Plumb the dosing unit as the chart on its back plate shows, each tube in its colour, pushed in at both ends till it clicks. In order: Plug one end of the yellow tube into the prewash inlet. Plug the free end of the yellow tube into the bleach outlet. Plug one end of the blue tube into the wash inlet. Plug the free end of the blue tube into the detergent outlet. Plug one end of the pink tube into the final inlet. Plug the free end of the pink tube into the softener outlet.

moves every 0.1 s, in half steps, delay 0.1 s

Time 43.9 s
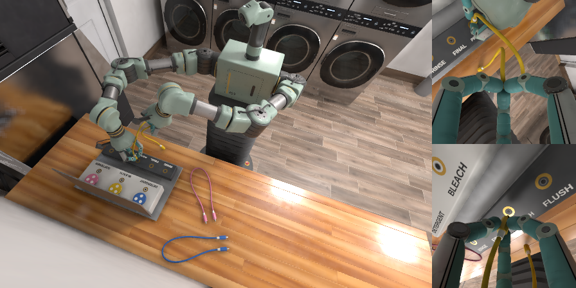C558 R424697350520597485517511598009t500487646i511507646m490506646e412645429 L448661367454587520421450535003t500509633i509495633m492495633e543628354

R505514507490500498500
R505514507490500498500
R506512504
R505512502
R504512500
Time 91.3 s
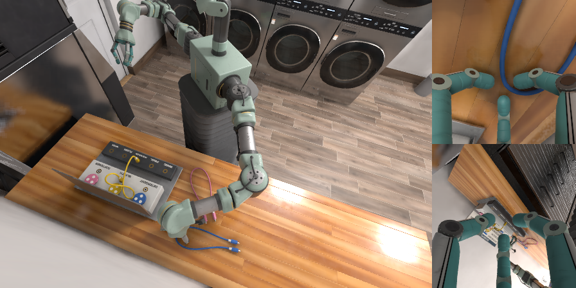C558 R394664467487569429598520502029t500478647i519511646m480511647e430645569 L480716279500600500558500418028t500522633i519489632m481489633e543653308

L494498492500462500500
L492498486500444500500
L490498483500432500500
L491498480498424501500
L493498479498426501500
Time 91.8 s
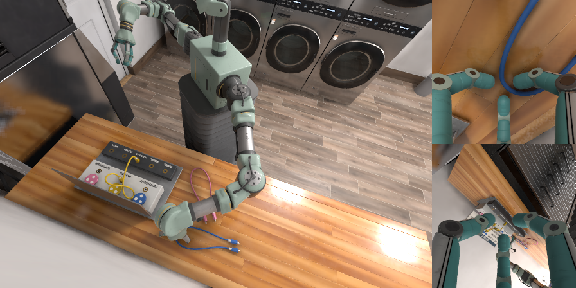C558 R394664467487569429598520502029t500478647i519511646m480511647e430645569 L478717277500600500577500437028t500522632i519489632m481489633e541654308

L496498480498432501500
L499496483500442500500
L501498487500452500500
L502500490500464500500
L500504496
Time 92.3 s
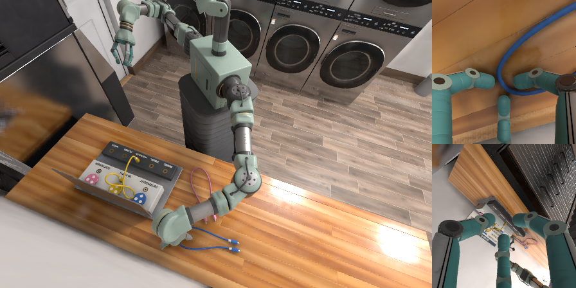C558 R394664467487569429598520502029t500478647i519511646m480511647e430645569 L477717272500600500598500480028t500522632i519489632m481489633e538656308

L502506499
hold
hold
hold
Lt500494500i496502500m504503500
hold
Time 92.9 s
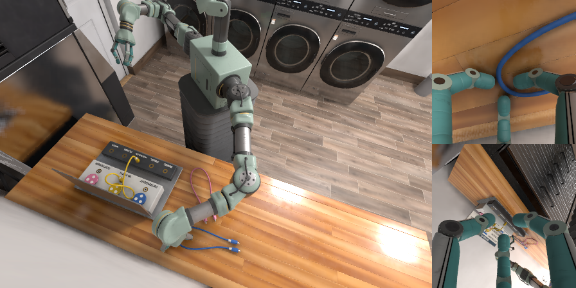C558 R394664467487569429598520502029t500478647i519511646m480511647e430645569 L477717272500600500599500487028t500522632i519489632m481489632e537656308

Li496502500
Lt500497500i496502500m504502500
Lt500497500i496502500m504502500
Lt500497500i496502500m504502500
Lt500497500i496502500m504502500
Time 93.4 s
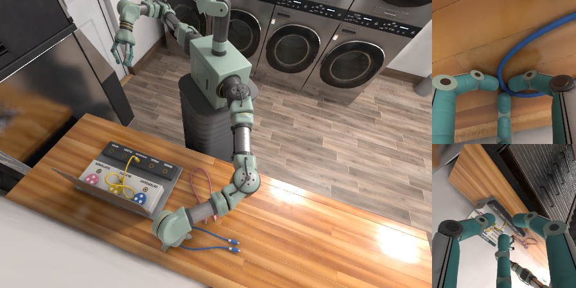C558 R394664467487569429598520502029t500478647i519511646m480511647e430645569 L477717272500600500599500487014t500514632i513492632m487493632e537656308

Lt500496501i496502501m504502501
Li496502501
Lt500496500i496503500m504502500
Lt500495500i495503500m505503500
Lt500494499i497502499
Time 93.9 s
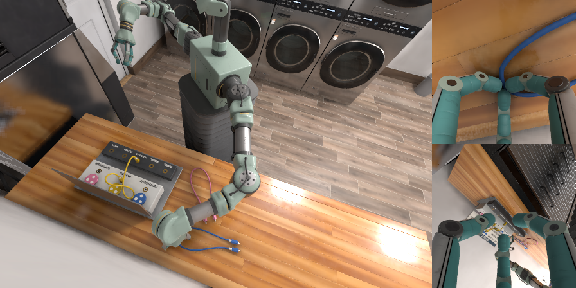C558 R394664467487569429598520502029t500478647i519511646m480511647e430645569 L477717272500600500599500487006t500510633i510494634m490494634e537656308

Lt500497498i497502498m503502498
Lt500493495i491505494m508505494
Lt500491493i487508490m512507490
Lt500489492i486508489m514508489
L503496501
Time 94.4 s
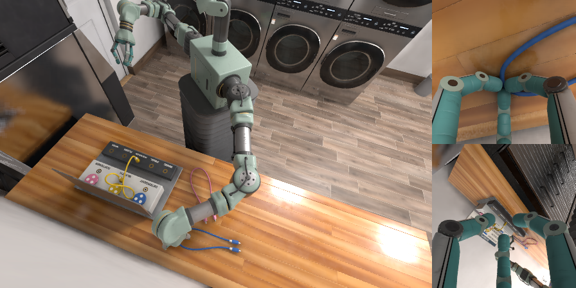C558 R393664467487569429598520502029t500478647i519511646m480511647e430645569 L477717272500600500599500487005t500509634i510494634m491495634e537656308

L503484501t500490493
L507452501
L513410501496504502500
L522378499494506501500
L530360500492510501500
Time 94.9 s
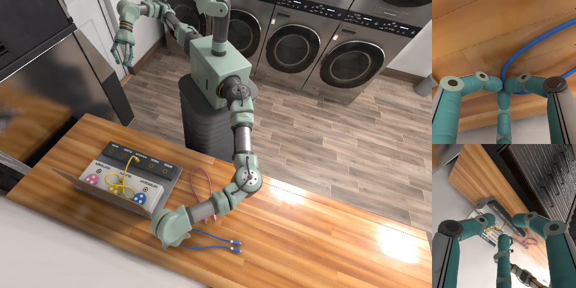C558 R393664467487569429598520502029t500478647i519511646m480511647e430645569 L478706272500600499599500485005t500509634i510494634m491495634e539651308

L537356499489512500500
L541356499489512500500
L545360498487514501500
L551362497485516500500
L561366495482520499500
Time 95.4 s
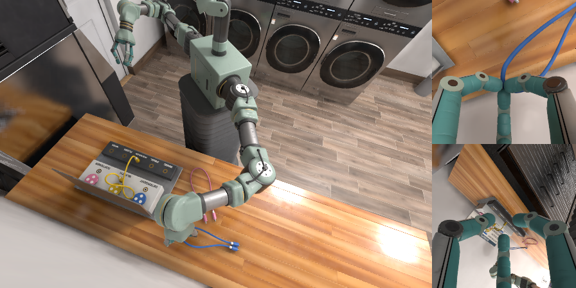C558 R394664467487569429598520502029t500478647i519511646m480511647e430645569 L486678271498600490597499476004t500509633i510494634m491495634e546639309

L572370494480524500500e554438518
L584378493476528500500e566442521
L595386493472530497500e578450527
L597398492472530497500e575468526
L591412493474528496500e565480524
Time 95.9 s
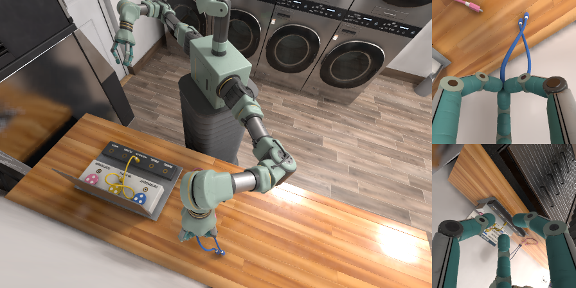C558 R394664467487569429598520502029t500478647i519511646m480511647e430645569 L502654269496597474591493459004t500509633i510494634m491495634e560629313

L576428495477524497500
L559444496481518495500
L542460497487512495500
L523476498492506497500
hold
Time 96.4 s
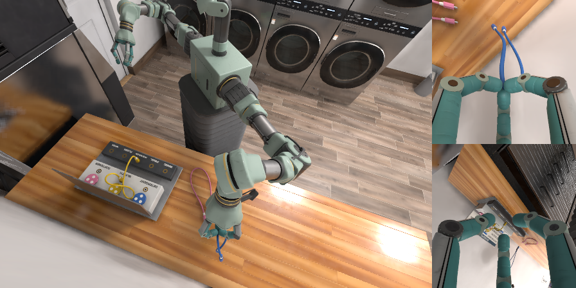C558 R394664467487569429598520502029t500478647i519511646m480511647e430646569 L514644267494593464585485449004t500509633i509494634m491494634e568628316

hold
hold
hold
hold
L502496504
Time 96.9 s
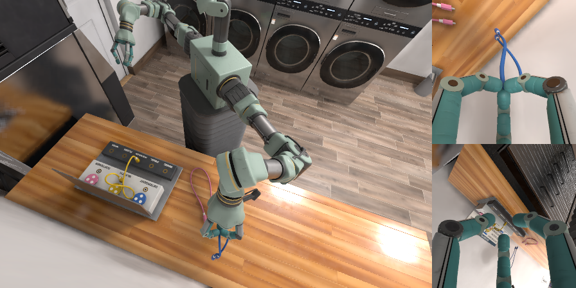C558 R394664467487569429598520502029t500478647i519511646m480511647e430646569 L514644267494593463585485449004t500508633i509494634m491494634e568628316

L502496505
hold
hold
hold
hold
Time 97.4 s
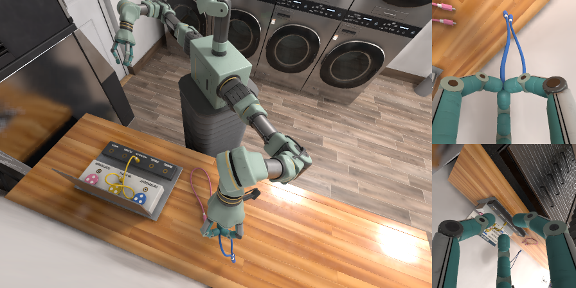C558 R394664467487569429598520502029t500478647i519511646m480511647e430646569 L514643267494593463585485449004t500508633i509494634m491494634e568628316

hold
hold
hold
hold
hold
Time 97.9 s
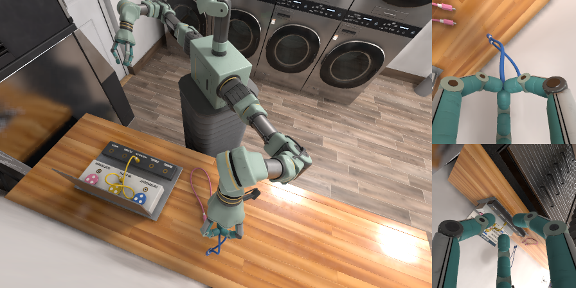C558 R394664467487569429598520502029t500478647i519511646m480511647e430646569 L514643267494593463585485449004t500508633i509494634m491494634e568628316

hold
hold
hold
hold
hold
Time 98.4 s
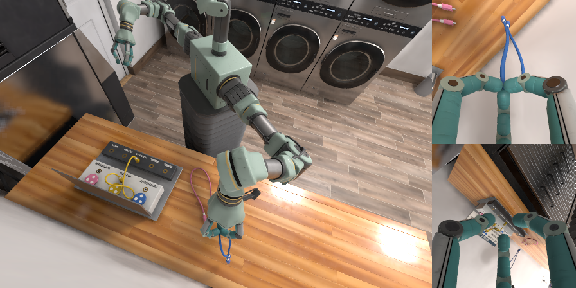C558 R394664467487569429598520502029t500478647i519511646m480511647e430646569 L514643267494593463585485449004t500508633i509494634m491494634e568628316

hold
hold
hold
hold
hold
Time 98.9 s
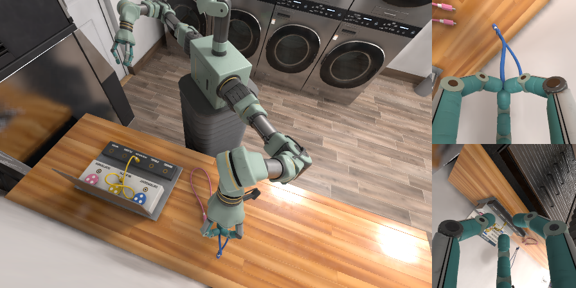C558 R394664467487569429598520502029t500478647i519511646m480511647e430646569 L514643267494593463585485449004t500508633i509494634m491494634e568628316

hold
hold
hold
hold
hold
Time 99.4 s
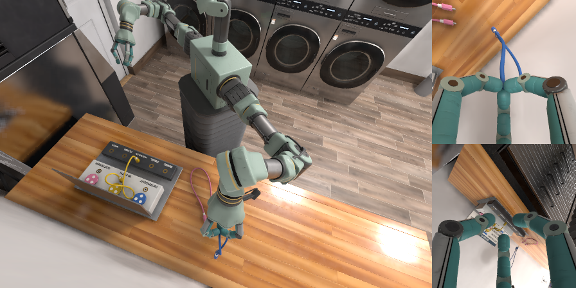C558 R394664467487569429598520502029t500478647i519511646m480511647e430646569 L514643267494593463585485449004t500508633i509494634m491494634e568628316

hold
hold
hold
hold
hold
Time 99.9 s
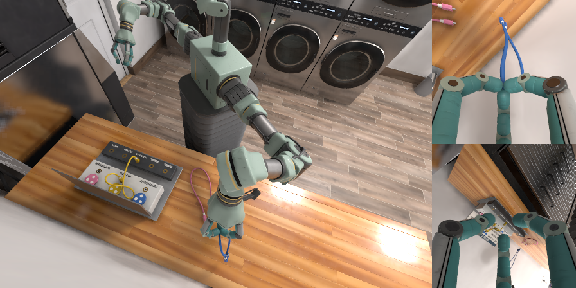C558 R394664467487569429598520502029t500478647i519511646m480511647e430646569 L514643267494593463585485449004t500508633i509494634m491495634e568628316

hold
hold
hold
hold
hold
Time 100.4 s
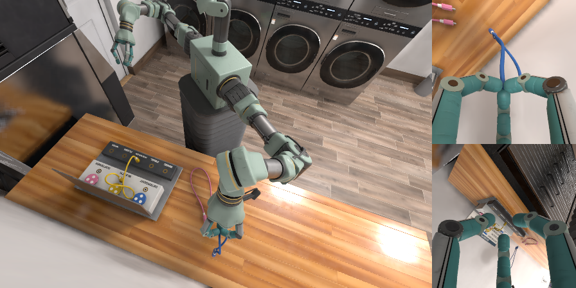C558 R394664467487569429598520502029t500478647i519511646m480511647e430646569 L514643267494593463585485449004t500508633i509494634m491495634e568628316

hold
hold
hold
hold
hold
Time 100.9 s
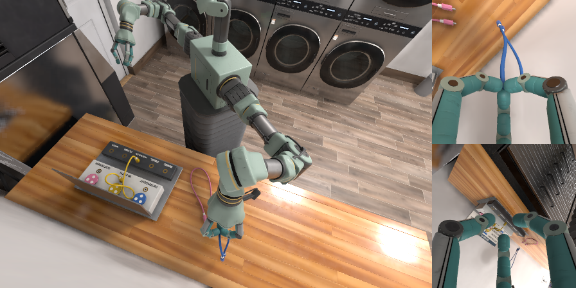C558 R394664467487569429598520502029t500478647i519511646m480511647e430646569 L514643267494593463585485449004t500508633i509494634m491495634e568628316

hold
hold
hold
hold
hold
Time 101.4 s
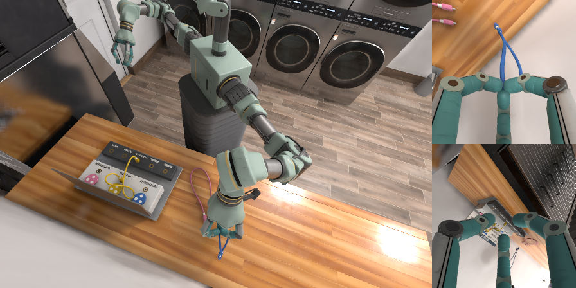C558 R394664467487569429598520502029t500478647i519511646m480511647e430646569 L514643267494593463585485449004t500508633i509494634m491495634e568628316

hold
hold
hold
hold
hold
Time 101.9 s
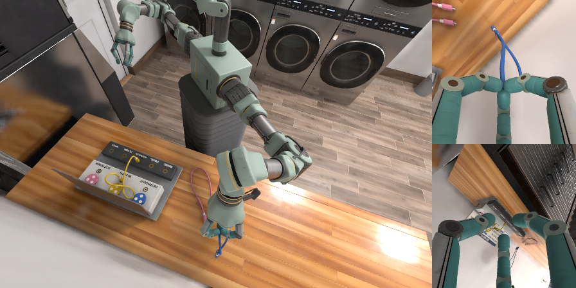C558 R394664467487569429598520502029t500478647i519511646m480511647e430646569 L514643267494593463585485449004t500508633i509494634m491495634e568628316

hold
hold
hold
B500499505
B500497515
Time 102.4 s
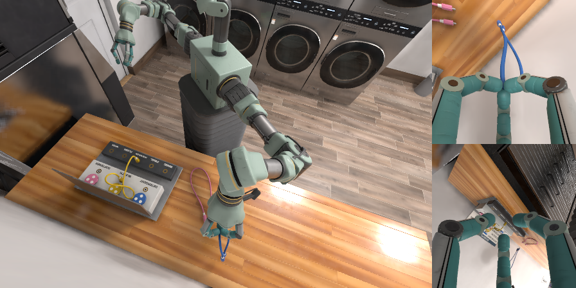C558 R393664466487569429598520502029t500478647i519511646m480511647e430646568 L514643267494593463585485449004t500508633i509494634m491495634e569628316

B499495527
B499492539
B498490550
B498488561
B498487568
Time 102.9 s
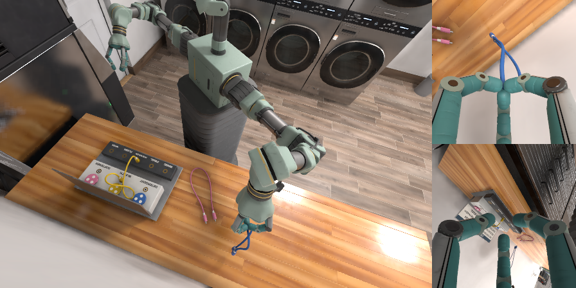C558 R391664451498569428596520517029t500478647i519511646m480511647e411646558 L541644273500593463592485463004t500508633i509494634m491495634e587628330

B499485574
L501496502 B499484578
B499484580
B498484580
B498485577
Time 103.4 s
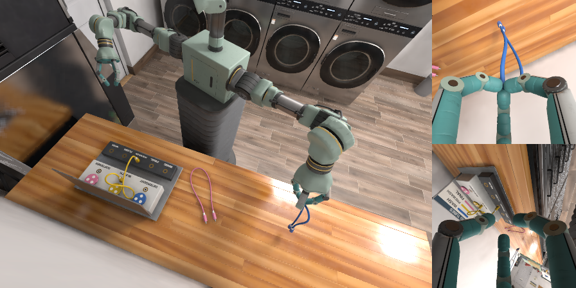C558 R392664423519569430588520544029t500478647i519511646m480511647e382646530 L586643293510593464598485490004t500508633i509494634m491495634e614628361

B499486573
B499487566
B499488558
B499490548
B499493537
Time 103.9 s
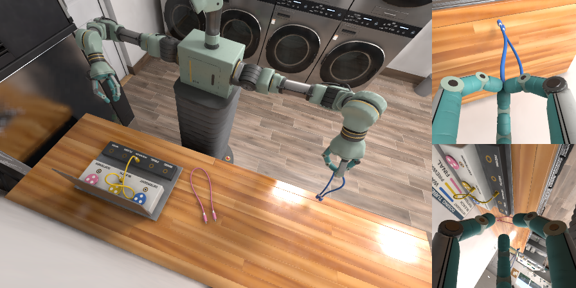C558 R399664400534569437575520563029t500478647i519511646m480511647e364646503 L617643319518593467598485513004t500508633i509494634m491495634e630628391

B499495525
B499498513
hold
hold
hold
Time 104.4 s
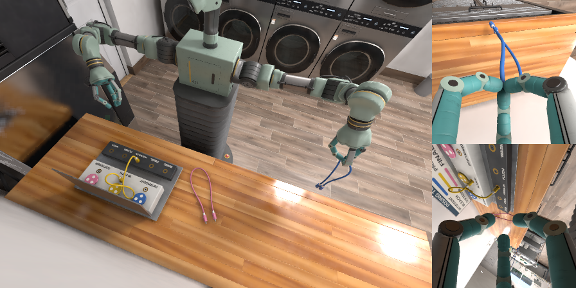C558 R401664396537569438572520566029t500478647i519511646m480511647e362646497 L624643326520593468597485517004t500508633i509494634m491494634e632628398

hold
hold
hold
hold
hold
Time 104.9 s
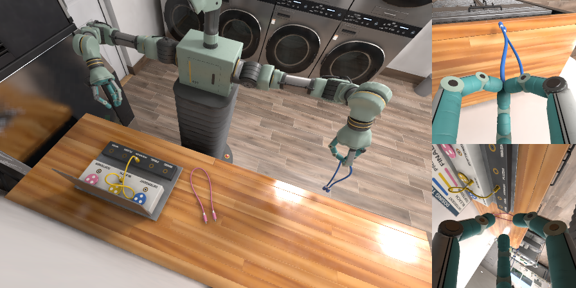C558 R401664396537569438572520566029t500478647i519511646m480511647e362646497 L623643325520593468597485517004t500508633i509494634m491495634e632628398

hold
hold
hold
hold
hold
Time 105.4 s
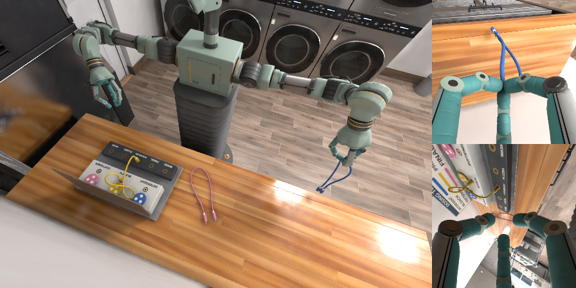C558 R401664396537569438572520566029t500478647i519511646m480511647e362646497 L623643325520593468597485517004t500508633i509494634m491494634e632628398

hold
L498496505
L488496507500504500500
L473498512502510499500
L452498521504520498500
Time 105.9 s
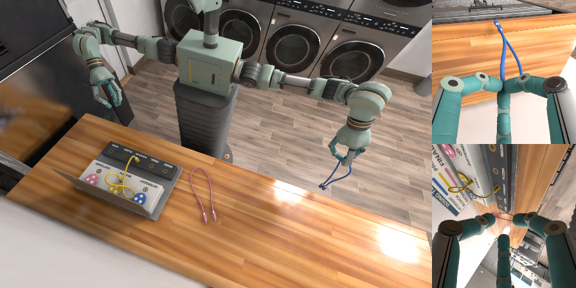C558 R401664396537569438572520566029t500478647i519511646m480511647e362646497 L622643326519593468598485516004t500508633i509494634m491495634e632628398

L433498527505526498500
L412498534505534498500
L391498541505542498500
L371498548507550497500
L354500556507558497500
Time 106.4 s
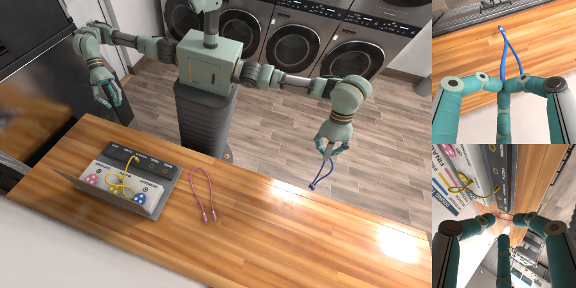C558 R401664396537569438572520566029t500478647i519511646m480511647e362646497 L604644332514594468598483491004t500508633i509494634m491495634e631627397

L345500560507562497500
L339502560505564498500
L337502561505564498500
L337502561504564498500e452460451
L337500561501564497500e444454448
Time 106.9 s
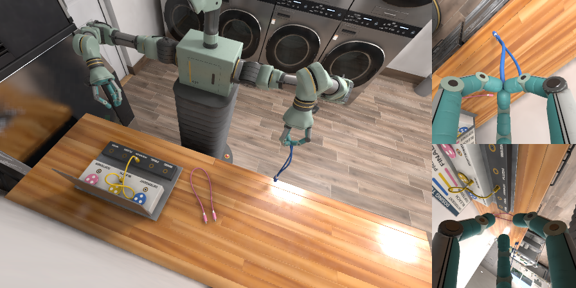C558 R401664396537569438572520566029t500478647i519511646m480511647e362646497 L571644344503595468585481450004t500508633i509494634m491495634e625621390

L337500561499564498500
L337500561497566499500
L337502561497566499500
L337502561495566498500
L337502561495564498500
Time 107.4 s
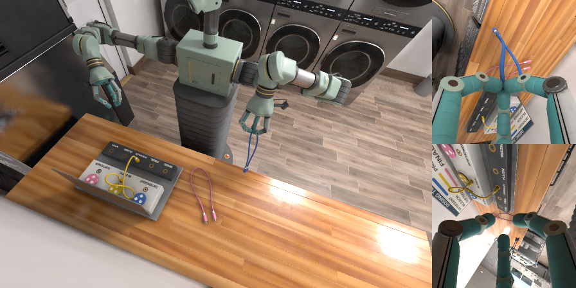C558 R401664396537569438572520566029t500478647i519511646m480511647e362646497 L538645355491594467554477419004t500508633i509494634m491495634e610612378

L337500561493564499500
L337500561490564498500
L337500561488564499500e358460447
L337502561487564499500
L338502563486564498500
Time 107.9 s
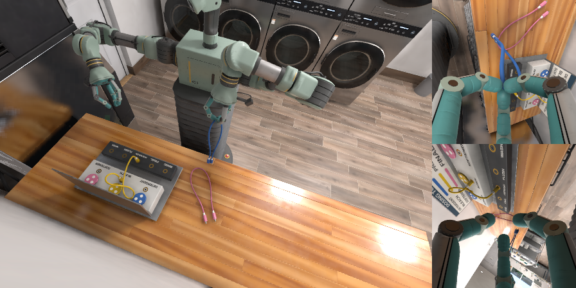C558 R401664396537569438572520566029t500478647i519511646m480511647e362646497 L505645367479592468514470406004t500508633i509494634m491495634e583603366

L339502562484564498500
L339502560481562497500
L340502560481562497500
L340502560479560498500
L341502561479560498500
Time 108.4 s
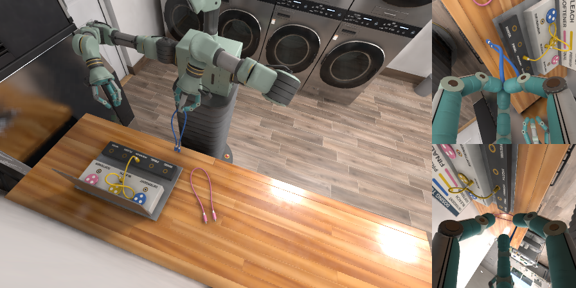C558 R401664396537569438572520566029t500478647i519511646m480511647e362645497 L471646379468589468472459413004t500508633i509494634m491495634e551598363

L340502560478560499500
L343502561475558498500
L354508556475554498500
L370516551476548500500
L390524542478542501500
